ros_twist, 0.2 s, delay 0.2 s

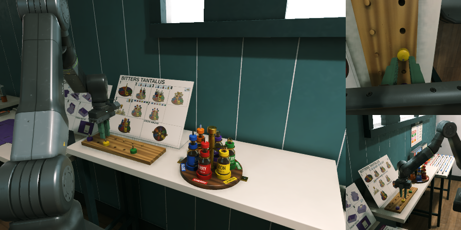R 509 282 66, 0 0 -100, -100 -7 0, 20. Base. Camera -147 -441 494, 81 47 -35, 49 -87 -2

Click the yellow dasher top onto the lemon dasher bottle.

twist: {linear: {x: -0.001, y: -0.001, z: -0.029}, angular: {x: 0.00, y: 0.00, z: 0.00}}
gripper: {position: 0.020}
cmd_vel: {linear: {x: 0.000, y: 0.000}, angular: {z: 0.00}}
